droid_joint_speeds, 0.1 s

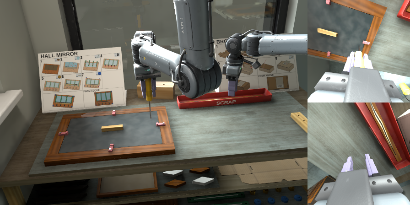R joints -17 6 -15 104 -13 -86 -11, 305 -158 132, 0 0 -100, 65 -76 0, 40. L joints -9 -5 5 106 -35 -98 12, 368 207 192, 0 0 -100, -29 -96 0, 27. Torso joints 786. Base. Camera -538 593 671, 81 -36 -47, -44 -90 -6

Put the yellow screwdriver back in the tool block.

[0.01, 0.00, 0.01, 0.00, 0.00, 0.00, -0.01, 0.58, 0.01, 0.00, 0.00, -0.01, 0.00, 0.00, 0.00, 1.00, 0.000, 0.005, -0.002, -0.01]
